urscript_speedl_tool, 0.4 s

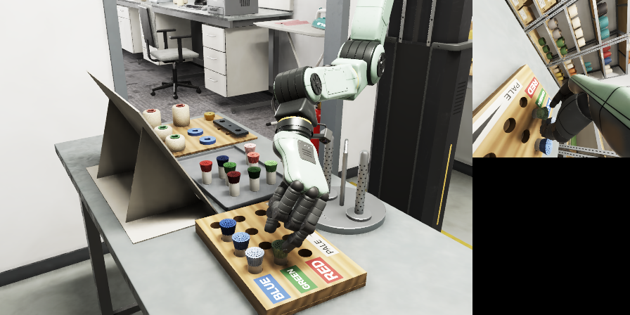R 65 421 652, -44 87 -20, 36 -3 -93, 27, tips 19 24 149, 19 88 150, 8 52 86, -13 49 77. Camera 504, -1 40 92, 100 2 0

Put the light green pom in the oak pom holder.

speedl(in_tool([0.022, -0.182, -0.058, -0.03, 0.00, -0.05]), a=5)
rq_move(195)
set_thumb([0.000, 0.000, 0.000])
set_index([0.000, 0.000, 0.000])
set_middle([0.001, -0.002, 0.004])
set_ring([0.000, -0.001, 0.002])
